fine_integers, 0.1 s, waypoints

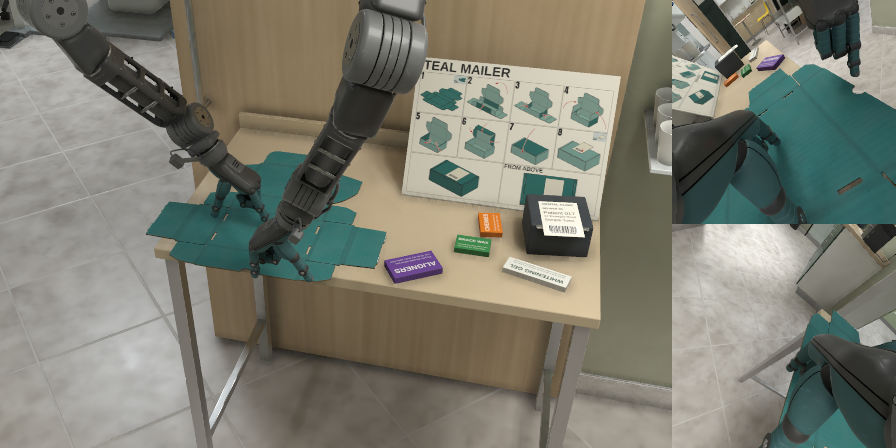R -129 -75 828, 12 -17 -98, -7 98 -18, 70, tips 15 -12 123, 16 102 125, 6 44 74, -10 40 66. L 19 90 819, -1 3 -100, -17 99 3, 72, tips 15 12 123, 15 -106 124, 6 -44 74, -10 -40 66. Base. Camera -1166 -656 1807, 74 33 -59, 40 -92 -1
-12873,-7520,82784,-1154,30149,-2656,6960,1541,-1195,12289,1558,10164,12503,604,4365,7416,-1000,4017,6610,1918,9017,81888,2612,-31242,-482,7172,1543,1216,12305,1523,-10553,12375,614,-4359,7442,-1000,-4037,6604,0,0,0

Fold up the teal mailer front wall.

-12616,-7499,81267,-1242,30205,-2565,6964,1613,-1214,12286,1551,10577,12316,606,4364,7406,-1013,3999,6648,2020,9076,81054,2585,-31221,-436,7089,1550,1167,12282,1514,-10554,12397,616,-4358,7432,-1012,-3980,6626,0,0,5
